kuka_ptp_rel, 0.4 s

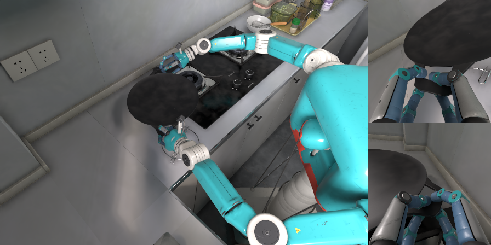R joints 33 69 -29 79 -62 23 -100, 645 -447 122, 86 41 -30, 18 -79 -58, 2, tips 0 -6 117, 12 0 120, 0 10 119, -6 0 118. L joints 75 21 -66 70 -116 24 -58, 630 -102 113, 51 -75 -42, -68 -65 34, 3, tips 0 7 120, 14 0 122, 0 -9 120, -5 0 118. Torso joints 377. Camera 573 459 884, -2 -62 -79, -100 2 2

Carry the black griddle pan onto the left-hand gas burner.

R: PTP_REL {A1 -15.11, A2 2.42, A3 14.22, A4 1.76, A5 7.06, A6 1.81, A7 -9.28}
R: GRIP(0.0)
R: SET_thumb({thumb_x 0.0, thumb_y 0.1, thumb_z -1.0})
L: PTP_REL {A1 -0.35, A2 -9.30, A3 1.10, A4 -2.56, A5 -11.98, A6 1.27, A7 7.33}
L: GRIP(0.0)
L: SET_index({index_x 1.0, index_y 0.0, index_z 1.0})
L: SET_middle({middle_x 1.0, middle_y -1.1, middle_z 1.3})
